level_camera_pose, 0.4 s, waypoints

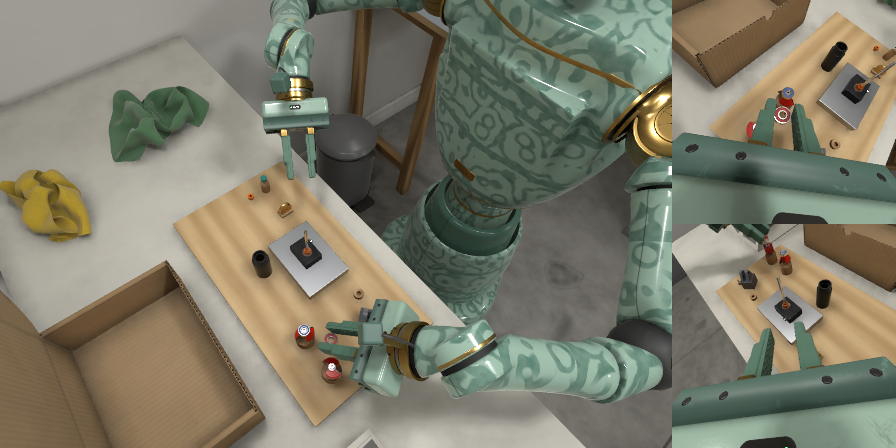R -50 560 447, 10 57 -82, -99 0 -12, 26. L 6 591 164, -72 63 27, 36 0 93, 21. Base. Camera 697, 2 85 52, 100 -2 0
R488640362510557418401500488026 L502648291428563527536500593021 B500500500

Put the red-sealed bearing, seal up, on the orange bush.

L499637330428563528536500593015
